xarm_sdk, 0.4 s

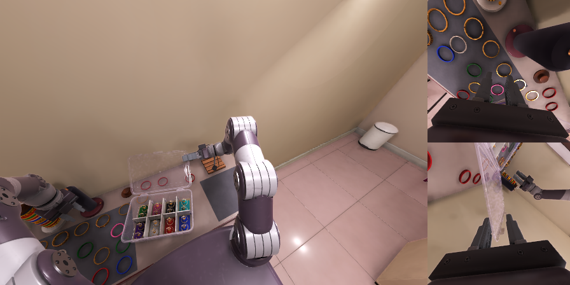R 501 -115 1050, 28 94 -18, -68 33 66, 34. L 465 382 989, -1 0 -100, 71 -71 0, 30. Base. Camera 17 -36 1617, 64 -32 -70, -44 -90 0
right.set_servo_cartesian([500.9, -115.2, 1049.8, 105.7, 46.9, 174.9])
right.set_gripper_position(303)
left.set_servo_cartesian([464.7, 382.3, 989.2, -179.8, 0.4, 44.9])
left.set_gripper_position(275)
base.move(0.0, 0.0, 0.0)

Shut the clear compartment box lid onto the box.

right.set_servo_cartesian([443.7, -101.3, 1080.7, 119.0, 68.3, 195.1])
right.set_gripper_position(302)
left.set_servo_cartesian([464.4, 382.0, 989.4, -179.9, 0.4, 44.9])
base.move(0.0, -0.1, 0.0)
